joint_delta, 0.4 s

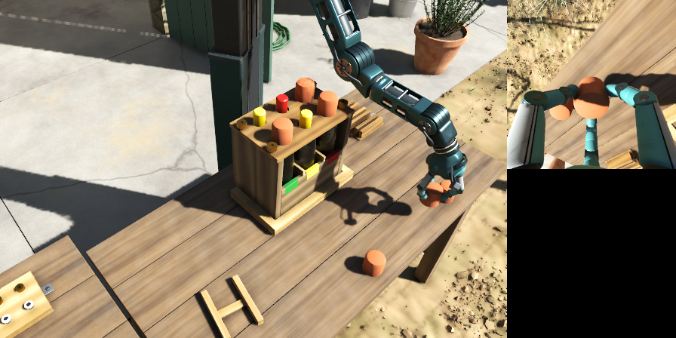R joints 28 31 56 11 -48 163, 559 -234 101, 0 0 -100, -97 26 0, 49, tips 0 -32 152, 28 16 152, -29 17 152. Torso joints 743. Base. Camera 342 -1176 1037, -23 66 -72, 94 33 0

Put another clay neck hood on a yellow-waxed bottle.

R499530550549373453485t500511496i486492495m513493495 B500500500
